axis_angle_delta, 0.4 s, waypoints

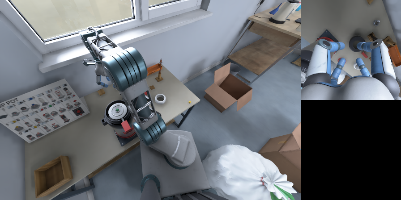R 493 329 285, -1 -1 -100, 53 -85 0, 55, tips 0 -37 157, 37 0 157, 0 37 157, -38 0 157. Base. Camera 9 153 785, 53 -8 -84, -14 -99 0

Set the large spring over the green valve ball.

position: 12.6 2.7 -9.6; rotation: 0.41 -0.91 -0.03 4.2; gripper: 5.6; thumb: 0.0 0.0 0.0; index: 0.0 0.0 0.0; middle: 0.0 0.0 0.0; ring: 0.0 0.0 0.0
base: 0.0 0.0 0.0
